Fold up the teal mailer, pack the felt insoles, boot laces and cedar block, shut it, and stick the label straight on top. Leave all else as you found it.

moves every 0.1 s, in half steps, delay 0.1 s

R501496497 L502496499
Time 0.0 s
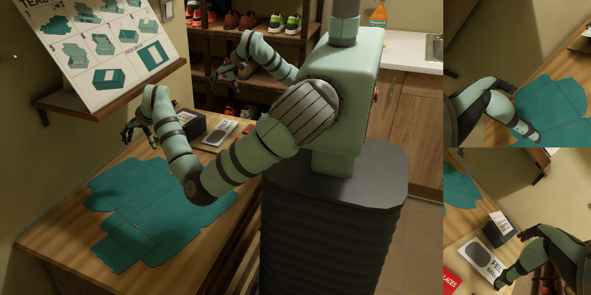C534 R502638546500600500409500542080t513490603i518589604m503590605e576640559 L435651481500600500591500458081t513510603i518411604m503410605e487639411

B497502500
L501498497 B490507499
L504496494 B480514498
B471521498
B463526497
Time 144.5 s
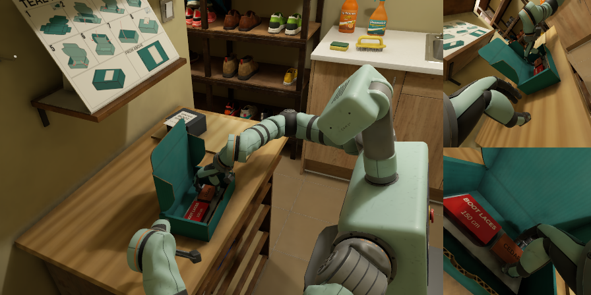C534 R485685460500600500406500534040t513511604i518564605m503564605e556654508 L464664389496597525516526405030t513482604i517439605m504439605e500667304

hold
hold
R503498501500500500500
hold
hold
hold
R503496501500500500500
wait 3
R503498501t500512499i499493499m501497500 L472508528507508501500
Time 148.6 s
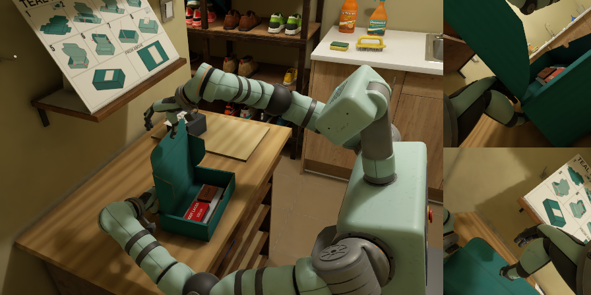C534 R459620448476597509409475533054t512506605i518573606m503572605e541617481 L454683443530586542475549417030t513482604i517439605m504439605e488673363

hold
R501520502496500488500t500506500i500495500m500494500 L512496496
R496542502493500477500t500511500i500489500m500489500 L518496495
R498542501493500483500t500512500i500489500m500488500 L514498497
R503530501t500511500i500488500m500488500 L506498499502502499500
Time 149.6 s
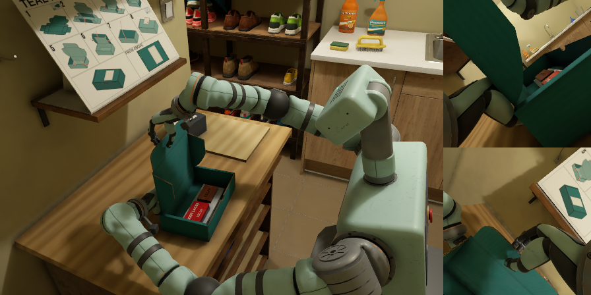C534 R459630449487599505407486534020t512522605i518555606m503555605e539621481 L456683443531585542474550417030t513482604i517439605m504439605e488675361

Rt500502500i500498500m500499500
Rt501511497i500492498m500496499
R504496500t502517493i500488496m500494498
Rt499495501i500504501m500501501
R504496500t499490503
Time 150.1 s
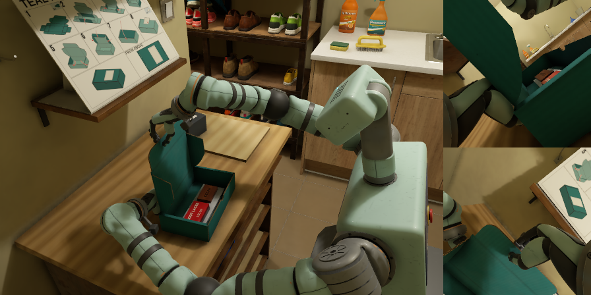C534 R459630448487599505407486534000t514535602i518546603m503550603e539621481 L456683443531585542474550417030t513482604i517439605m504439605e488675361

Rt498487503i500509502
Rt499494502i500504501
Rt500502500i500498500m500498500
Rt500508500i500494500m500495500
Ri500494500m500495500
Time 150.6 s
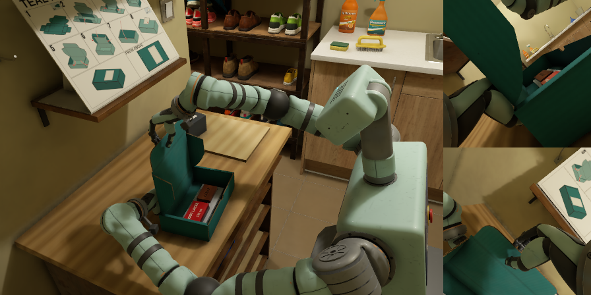C534 R459630448487599505407486534015t512525605i518553606m503553605e539621481 L456683443531585542474550417030t513482604i517439605m504439605e488675361

Rt500506500i500494500m500495500
Rt500506500i500494500m500494500
Rt500506500i500493500m500494500
Rm500496499
Rt502513494i499492496m500497497
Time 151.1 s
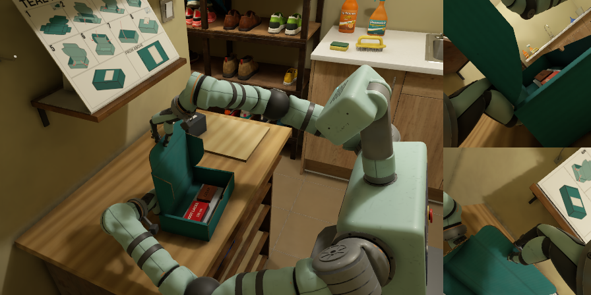C534 R459629448487599505407486534000t512532606i518545606m503545606e539621481 L456683443531585542474550417030t513482604i517439605m504439605e488675361

R504498500t504526486i498484491m501493495
R511498499505500513500t506536477i498477486m501489493
R521498496513500534500t505534479i498478487
R530502493519502553500i497477487m500488494
R537508490524502569500m500487493
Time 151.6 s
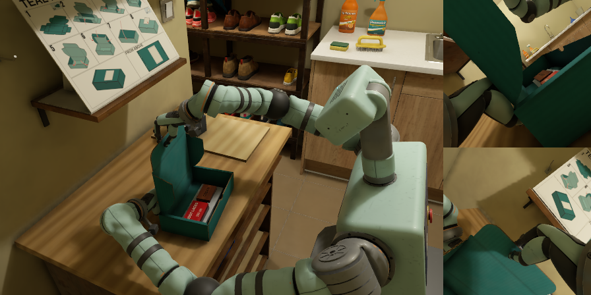C534 R461630448464592514413462532000t512536604i518545605m503546605e542625488 L456683443531585542474550417030t513482604i517439605m504439605e488675361

R539516489527500578500 L504496500
R537526490529498582500 Li501501501
R531534491530500584500e509572522
R522542491528500585500e505568509
R516542492523498567500t505531481i497475486m499486492e501554502
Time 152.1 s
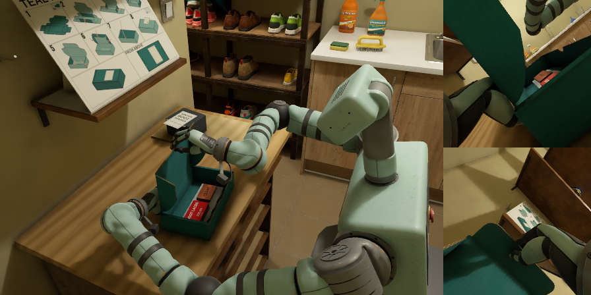C534 R469634445412534533468406513000t513537603i518546606m506546606e545642496 L456682443531585542474550417030t513482604i518440606m504439605e488674361

R511538494517498541500e499538498
R503526496508500520500
hold
hold
hold
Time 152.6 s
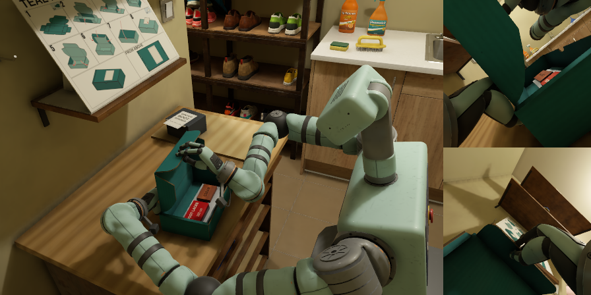C534 R471638444407513534488401505000t512537603i518546606m501546605e545648496 L456682443531585542474550417030t513482604i518440606m504439605e488675361

R505506497499502494500t504519490i498484492m503491495
R514508493499502489500t501503499i500497499m501498499 Li501499499
R512514492496500488500t500499500i499501500m500501500
R504518495497500490500i498502500m499502500
R499522498497502490500t500499500i499502500m499502500 Li500499500
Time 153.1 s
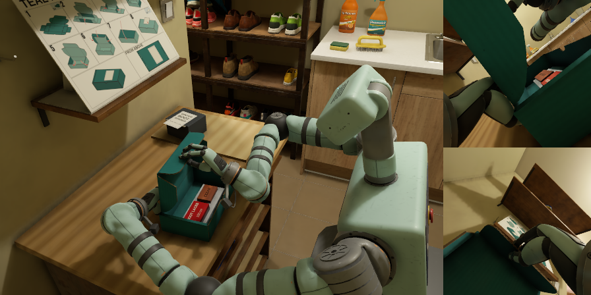C534 R473640443408519533482402507001t512535604i519548606m501548606e545650496 L456683443531585542474550417030t513482604i518440605m504439605e488675361

R498524501497502490500t500497499i500501499m499501499
R498526501496500488500t500492500i500504499m500505499e502506499
R498526501496500488500t500486501i499509498m501509499e502504499
R496522502497502490500t501482501i499515497m503514498
R496518502497502490500t501483501i499516497m504516498
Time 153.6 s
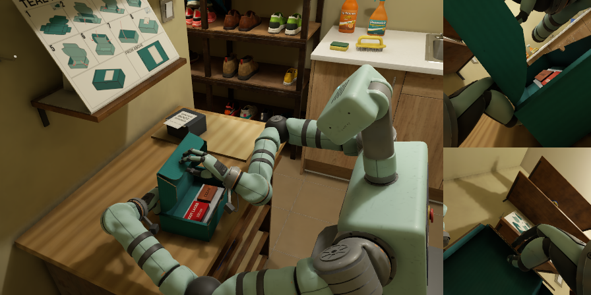C534 R474647442410527533475404510021t512526604i518560606m500560606e546652496 L456682443531585542474550417030t513482604i518439605m504439605e488675361

R498512501497500490500i499512497m503512497 Li499500500
R503504501496500484500t500493500m504506498
R508486498488502464500i500501500m504501500e497492499
R512466496480502440500i500497501m504497501e491482491
R506436499475502425500i500495502m502495501e482464478
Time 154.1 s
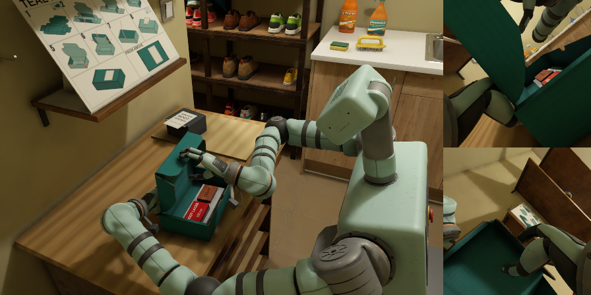C534 R475647442418549530454413518052t513511604i517576603m505577603e546653496 L456683443531585542474550417030t513482604i517439605m504439605e488675361

R495406503472500420500i500494502m501493501e471438461
R472384510473500422500i500494502m498494501e469402449
R449384520475498425500e476382436
R426442527479498441500m497497501e482422435
R411510533484498461500
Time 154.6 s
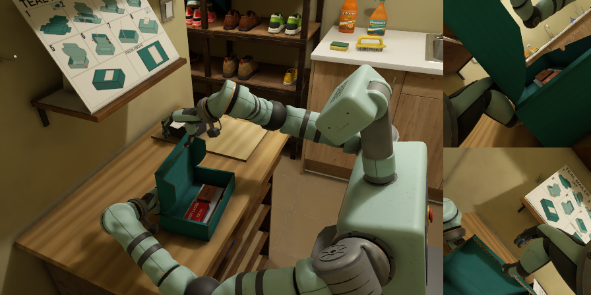C534 R468623445473596511410471533045t512511604i517569605m505569605e539632484 L456682443531585542474550418030t513482604i517439605m504439605e488675361

R439528525492500480500
R480512513
hold
hold
hold
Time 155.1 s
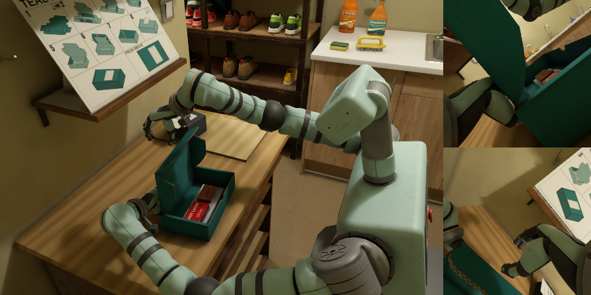C534 R458627449486599505407485534044t512511604i517568605m503567605e536628476 L456683443531585542474550417030t513482604i517439605m504439605e488675361

hold
R501500502
R501500502
hold
hold
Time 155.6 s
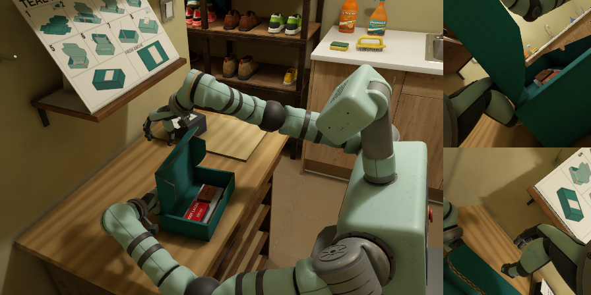C534 R457628449486599505407485534044t512511604i517568605m503567605e536628476 L456683443531585542474550417030t513482604i517439605m504439605e488675361

R527526491493496479500
R549554481485490458500
R566556475488486459500
R577550474492484471500
R577548474495484482500
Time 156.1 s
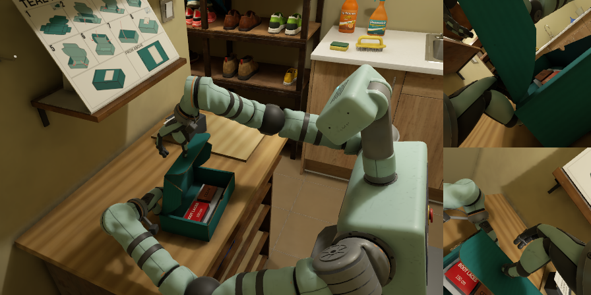C534 R468638444510599497404511527044t512511604i517568605m503567605e536631477 L456683443531585542474550417030t513482604i517439605m504439605e488675361

R569550478498486492500
R558546481502488512500
R548542484505488531500
R533538490506492542500e516588526
R521536496506498546500e519596515
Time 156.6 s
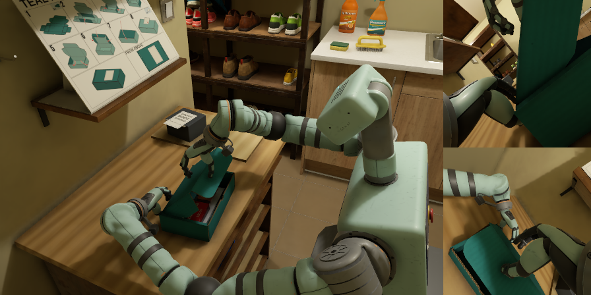C534 R484652438495600501401495515046t513509604i517568605m503567605e541648489 L456682443531585542474550417030t513482604i517439605m504439605e488675361

R512540501505500545500
R504542503505500540500
R497544504505500531500t499505500 Li501500500
R493542504503500523500t499508501
R493538504501500515500t499511501 Li502500501
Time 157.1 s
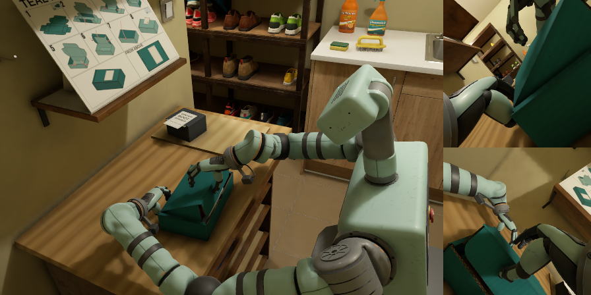C534 R484662438465594505407465514052t513503604i517568605m503567605e546666491 L456682443531585542474550417030t513482604i516439605m504439605e488674361

R497532504502500508500t499514501
R503526501t499518500
R510518497499502498500t499520500
R519508493498504488500t499521499 Li503500500
R523496488499506480500t500519498
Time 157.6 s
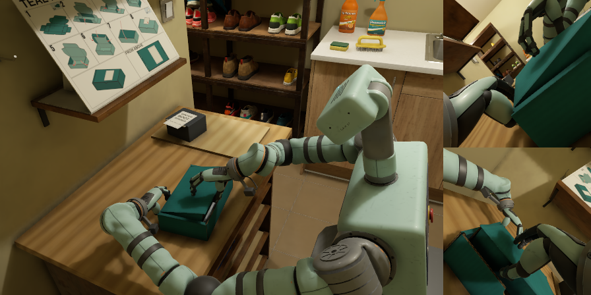C534 R485669438464593505408463515048t512507605i517568605m503567605e550672492 L456682443531585542475550417030t513482604i517439606m504439605e488674361

R515492490500506487500t501515498 Li503500500
hold
hold
R503498501t501509499i501498500 Li501500500
Rm501496500
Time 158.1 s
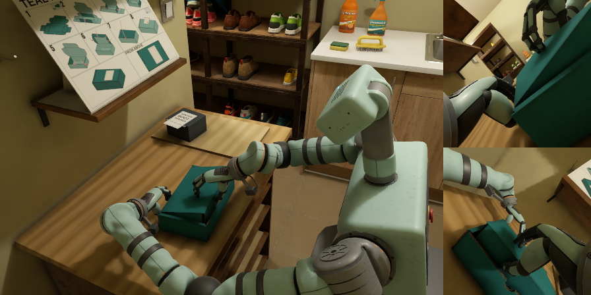C534 R488669436471596506406471518043t512514604i517569605m503570606e547672488 L456682443531585542474550417030t513482604i519440605m504439605e488675361

R503500501498502496500t501505499i501500499m501498499
R505504497493508479500t501504500i500501500
R507508492491512462500t501503500e477458490 Li500499500
R505508493491514457500t501502500m500497500e473424509
R501506497490514460500t501500500e481418515
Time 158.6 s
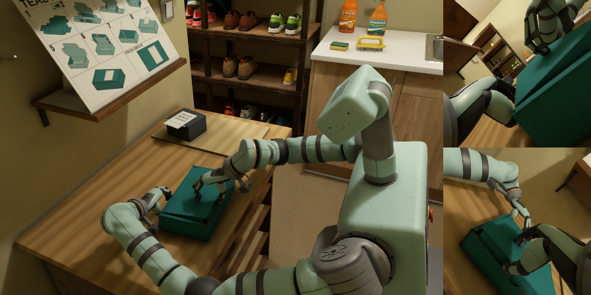C534 R489670435490599502404490525044t513515604i518571605m504572605e545668486 L456682443531585542474550417030t513482604i519440605m504439605e488675361

R502506499492510472500t501497500 Li499500500
R504504500494506485500t500494500m499500500
R504504500t499494500m499501500
Rt499495500i499498500
Rm500501500
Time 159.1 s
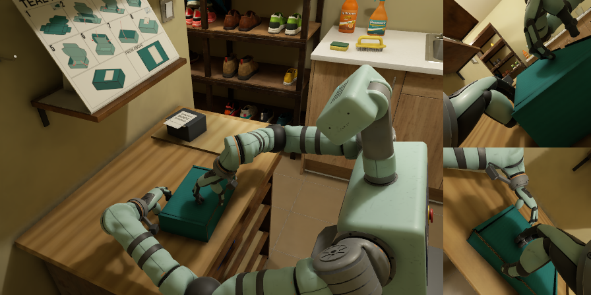C534 R489672434508600497405509531049t513509604i518572605m503570605e542655488 L456683443531585542474550417030t513482604i518439605m504439605e488675361

R503500501
Ri499497500
hold
R504494503t500503500i500496500m500497500 L502490499t500502500i500498500m500498500
R506462515503502501500t500509500i500492500m500492500e501460515 L494452497
R508428532505506506500t500501500i500498500m500498500e505424531 L490416489497500504500
R505432565512514519500t500510499i500494500m500497500 L509418478487500509500
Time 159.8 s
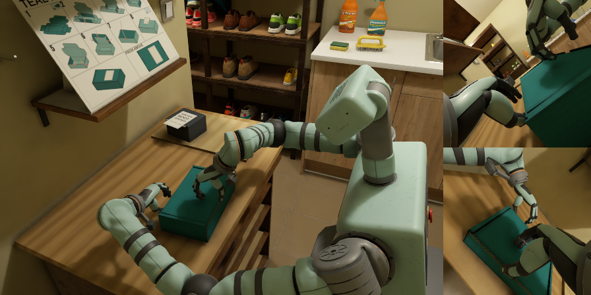C534 R489667437507600498406507533041t513512605i518566605m503566605e542651490 L454676442531586542474550417033t513483604i518438605m503438605e487672361

R500456595520524530500t500501500i500498500m500498500 L530438466477500516500
R496470615527530535500t500504500i500495500m500495500e543472561 L552458457467500524500
R495478620529532539500t500503500i500496500e546484559 L569474451458502528500
R493480621530534541500t500505499i500496499m500499500e542506550 L575482445455502530500
R493482621529534539500t501519495i500487497m500495499 L570488448457502527500
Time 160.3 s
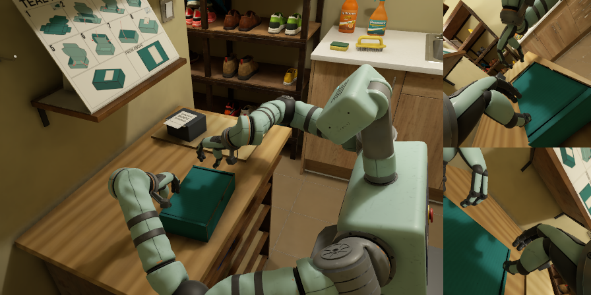C534 R488657466479595522420471552031t513517604i517561605m503562605e552639505 L465664430510598515466518408034t513483604i518437605m503437605e483662350

R491484622529534539500t500501500i500498500m500499500 L542492469474502516500
R492486615531530538500t501511497i500492498m500495499
R491490590531516525500t499492503i500506502m500500501
R490494564533500508500t500493502i500505501 L502498499499500498500
R490500546544480489500
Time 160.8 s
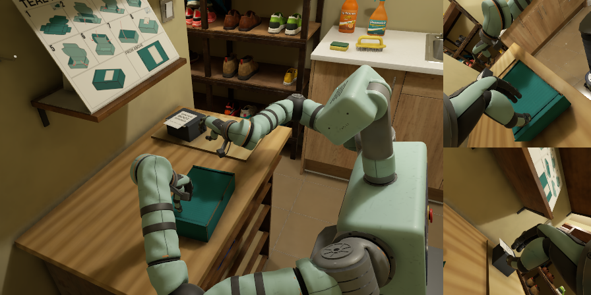C534 R484653496462576553446436554019t513525603i517555605m503558605e563643515 L472663424500600500465500406034t513484604i518437605m503437605e481656344

R488504533551466473500t500496500m500501500
R490504521549464468500
R492506511542466467500
R490506507537466467500e525462509
R492506506536466465500
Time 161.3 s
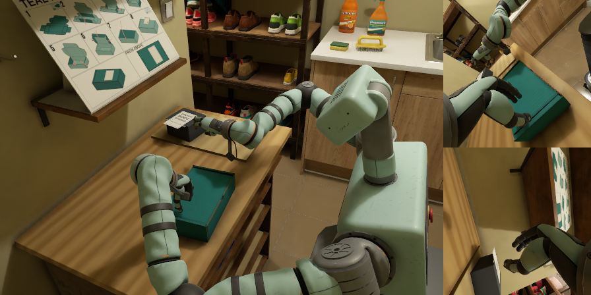C534 R481654504461559571420440506028t513519604i517559605m503560605e572635521 L472663424500600500465500406034t513484604i518437605m503437605e481656344

R490508507545462456500
R488514508555456445500
R486516507558456438500e504450491
R484516508558460434500
R486518507559466431500
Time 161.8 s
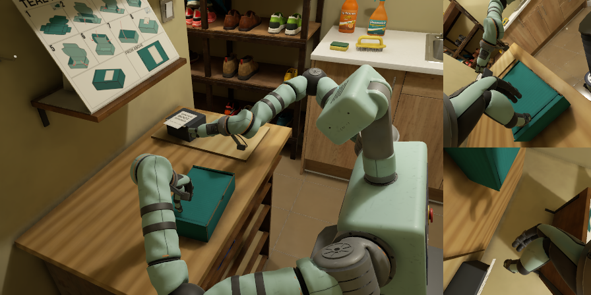C534 R477658507458543580410495456028t513519604i517559605m503560605e577623521 L472663424500600500465500406034t513484604i518437605m503437605e481656344

R485520506562470432500
R485524506564474428500
R484526508566478427500
R486526507566482427500
R486526507567482429500
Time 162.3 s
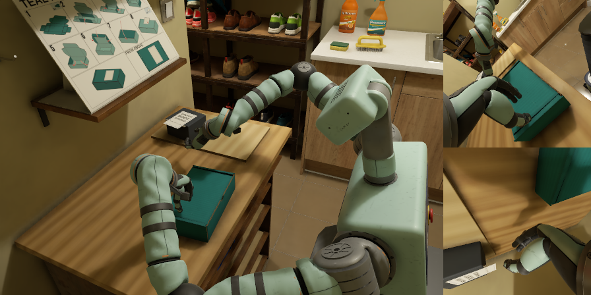C534 R472665510459520589448575459028t513519604i517559605m503560605e565613511 L472663424500600500465500406034t513484604i518437605m503437605e481655344

R486526507567482429500e426512426
R488526508563484434500
R496514505540490459500
R502504499515496485500
hold
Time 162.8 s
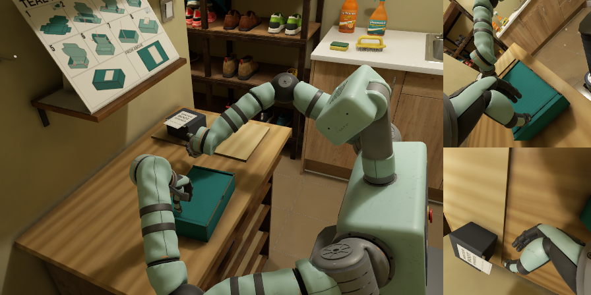C534 R469670512453500588500600500028t513519604i517559605m503560605e549615495 L472663423501600500465500406034t513484604i518437605m503437605e481655344

hold
R503498501
hold
B504498500
B513492500
B522486501
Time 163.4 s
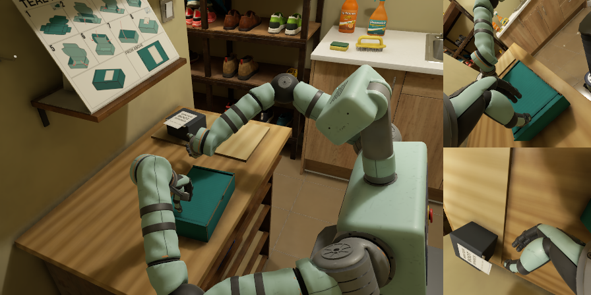C534 R469670512452500588500600500028t513519604i517559605m503560605e548615496 L472663424500600500465500406034t513484604i518437605m503437605e481655344

B524485501
B517490500
hold
hold
hold
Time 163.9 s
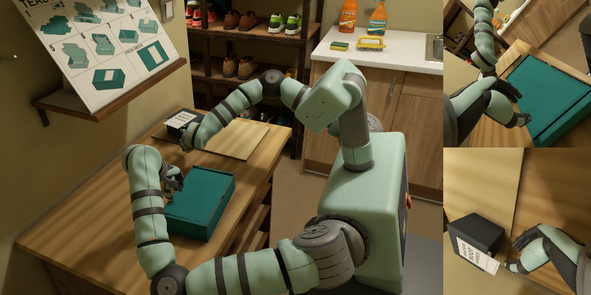C534 R462672524452501588501600499028t513519604i517559605m503560605e543615505 L465664435501600499465499406034t513484604i518437605m503437605e475655353

hold
hold
hold
hold
hold
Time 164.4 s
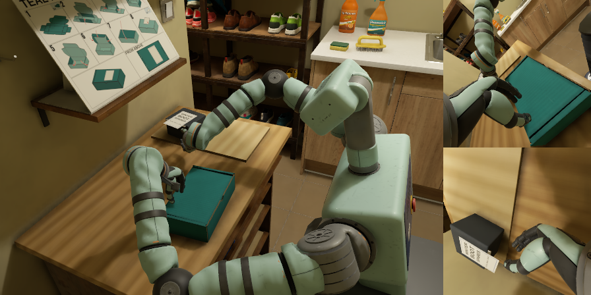C534 R462671522452500588500600500028t513519604i517559605m503560605e543615504 L466663433501600500465500406034t513484604i518437605m503437605e475656353

hold
hold
R484498522500510500500t500505500i500495500m500495500
R470496542500520500500
R468494546500520500500i500495500m500495500
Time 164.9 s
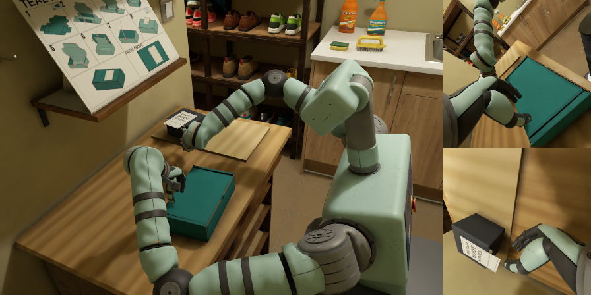C534 R461670523455500589500600500026t513520604i517559605m503559605e542617503 L466663433500600500465500406034t513484604i518437605m503437605e475655353

R473494543500518500500t500503500m500499500
R481494541501514502500t501514496i500491497m500496498
R488494538501512502500t500501500i500498500m500499500
R496496522t501511497i500492498m500495499
R501498506t499494502i500504501m500501501
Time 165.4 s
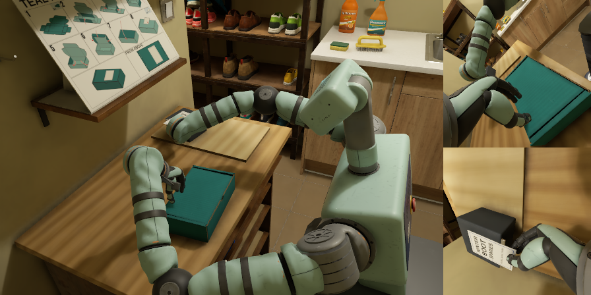C534 R455670536470500596500600500008t513531603i517549604m503553604e535627497 L466663433500600500465500406034t513484604i518437605m503437605e475655353

Ri500504501
hold
hold
Rt500499500
R506494499
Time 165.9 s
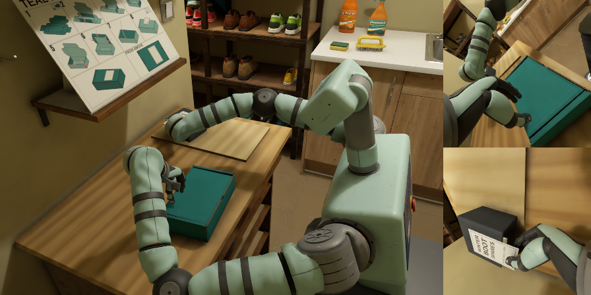C534 R454670536471500596500600500016t512525605i518553605m503554605e535628497 L466663433500600500465500406034t513484604i518437605m503437605e475655353

hold
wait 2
Rt500505500i500495500m500495500
hold
Ri500494500m500495500
Rt500504500i500494500m500495500
